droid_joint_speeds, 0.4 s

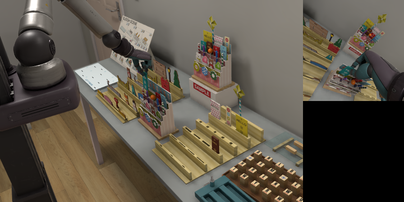R joints -70 60 -35 109 7 -11 46, 475 284 250, 5 1 -100, 99 9 6, 0, tips 15 40 125, 16 54 126, 7 44 67, -10 41 59, -21 40 54. Torso joints 960. Base. Camera 81 -1037 917, 25 82 -51, 92 -36 -13

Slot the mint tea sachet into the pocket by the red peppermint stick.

[-0.21, 0.22, -0.14, 0.00, 0.22, -0.09, 0.08, 1.00, 0.000, 0.000, 0.000, 0.000, 0.000, 0.000, 0.000, 0.000, 0.000, 0.000, 0.000, 0.000, 0.000, 0.000, 0.000, 0.000, 0.000, 0.000, 0.000]
